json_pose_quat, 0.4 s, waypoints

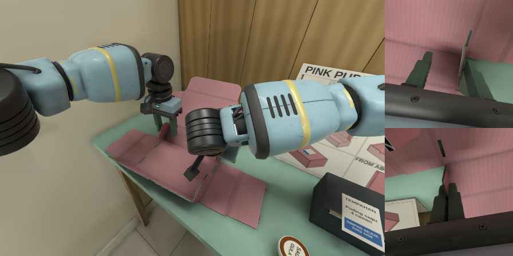R 562 -85 58, 53 -29 -79, 48 88 0, 2. L 654 84 66, -1 -4 -100, 51 86 -4, 50. Base. Head 0 38. Camera 229 0 407, 79 0 -62, 0 -100 0
{"right": {"position": [0.562, -0.085, 0.058], "rotation": [0.311, 0.235, 0.917, -0.080], "gripper": 0.002}, "left": {"position": [0.654, 0.084, 0.066], "rotation": [0.002, -0.262, -0.965, 0.021], "gripper": 0.050}, "base": [0.000, 0.000, 0.000], "head": [-0.004, 0.663]}

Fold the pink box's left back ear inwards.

{"right": {"position": [0.562, -0.086, 0.058], "rotation": [0.315, 0.234, 0.916, -0.082], "gripper": 0.000}, "left": {"position": [0.676, 0.106, 0.063], "rotation": [0.045, -0.250, -0.967, -0.009], "gripper": 0.013}}
